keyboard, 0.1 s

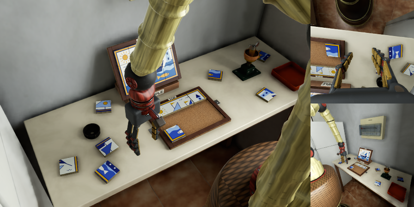R -35 781 597, 1 100 1, -78 1 -62, 68. Camera 1663, 0 72 70, 100 0 0

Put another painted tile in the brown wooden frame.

> a21 f2 s14 q2
